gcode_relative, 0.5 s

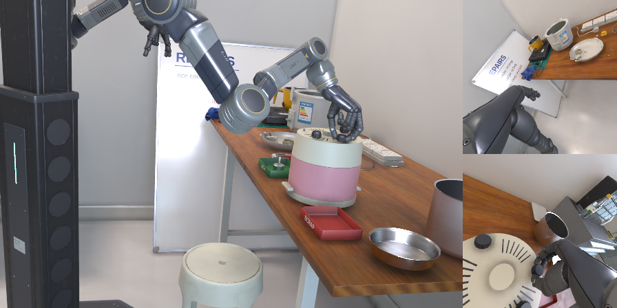R 425 -545 208, -1 1 -100, 19 -98 -1, 19, tips 16 30 123, 24 64 125, 6 65 124, -10 40 62, -21 40 56. L 514 217 348, 0 0 -100, -100 0 0, 96, tips 15 12 123, 23 -106 124, 6 -106 125, -10 -40 66, -21 -39 60. Base. Camera -701 -907 460, 81 51 -28, 55 -83 9

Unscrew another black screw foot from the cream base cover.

T1 G91 G1 X-1.1 Y-0.5 Z-0.1 A0.1 B-0.4 C58.2 S3.2
T1 M100 (thumb) 0.1 5.3 -2.0
T1 M100 (index) 0.0 -2.4 -0.5
T1 M100 (middle) 0.0 -3.4 -1.2
T1 M100 (ring) -0.4 0.4 -4.0
T1 M100 (little) -0.5 0.8 -2.6
